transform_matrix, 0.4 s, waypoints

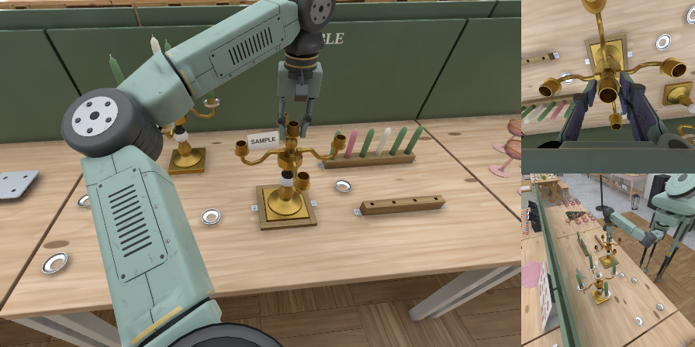R 650 -275 1031, 1 0 -100, 43 90 0, 36. Base. Camera 232 -30 1352, 67 -26 -70, -36 -93 0
matrix: -0.904 0.427 0.007 0.650 0.427 0.904 -0.005 -0.275 -0.009 -0.001 -1.000 1.031; gripper: 0.036
base: 0.000 0.000 0.000

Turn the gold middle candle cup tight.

gripper: 0.076
